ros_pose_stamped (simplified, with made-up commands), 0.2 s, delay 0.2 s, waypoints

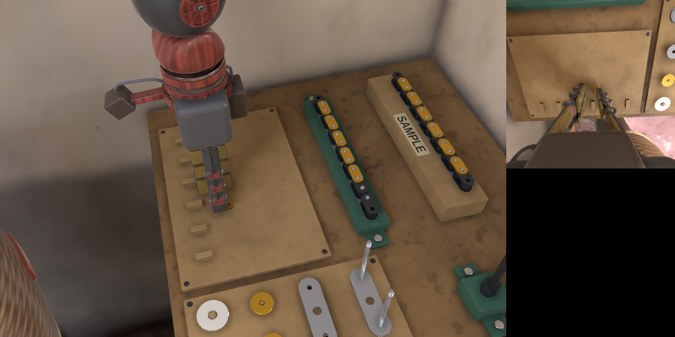R 431 -59 788, 0 -1 -100, -43 -90 1, 23. Base. Camera 249 -407 1281, 37 53 -76, 78 -62 -6
pose: {position: {x: 0.4311, y: -0.0589, z: 0.7881}, orientation: {x: 0.975, y: -0.222, z: -0.001, w: 0.003}}
gripper: {position: 0.0230}
base: {forward: 0.0000, left: 0.0000, turn_left: 0.000}

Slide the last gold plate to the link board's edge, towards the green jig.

pose: {position: {x: 0.4456, y: -0.0651, z: 0.7857}, orientation: {x: 0.975, y: -0.222, z: 0.002, w: 0.000}}
gripper: {position: 0.0231}
base: {forward: 0.0005, left: 0.0000, turn_left: 0.000}
